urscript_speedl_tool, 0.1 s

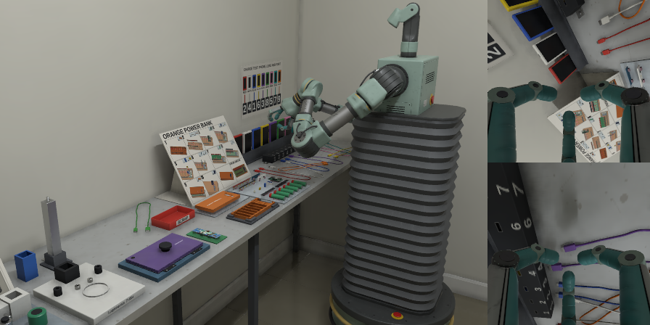R 296 631 2347, -9 99 4, 39 7 -92, 27, tips 0 -22 133, 19 11 133, -19 11 133. L 137 442 2072, -62 68 39, 57 73 -37, 36, tips 0 26 132, 23 -13 132, -23 -13 132. Base. Camera 679, 0 29 96, 100 0 0

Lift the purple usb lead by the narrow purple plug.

speedl(in_tool([0.004, -0.003, 0.059, -0.13, 0.13, -0.22]), a=5) # right
rq_move(207) # right
set_thumb([0.000, 0.000, 0.000]) # right
set_index([0.000, 0.000, 0.000]) # right
set_middle([0.000, 0.000, 0.000]) # right
speedl(in_tool([0.000, 0.000, 0.000, 0.00, 0.00, 0.00]), a=5) # left
rq_move(190) # left
set_thumb([0.000, 0.000, 0.000]) # left
set_index([0.000, 0.000, 0.000]) # left
set_middle([0.000, 0.000, 0.000]) # left
set_base([0.000, 0.000, 0.00])
